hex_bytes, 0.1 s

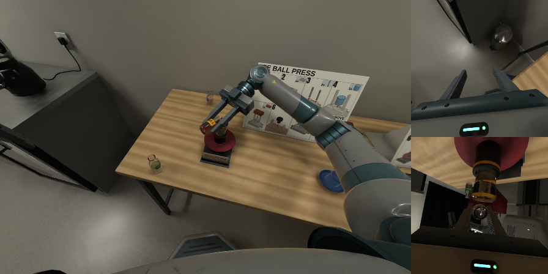R 17 400 380, -70 42 -58, 64 -1 -77, 39. L -549 351 231, -24 94 25, 72 0 70, 77. Base. Head -7 50. Camera 560, 0 77 64, 100 0 0

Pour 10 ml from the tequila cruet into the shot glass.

8087FE8028028287FDC5780080080080080080066A800800800800800
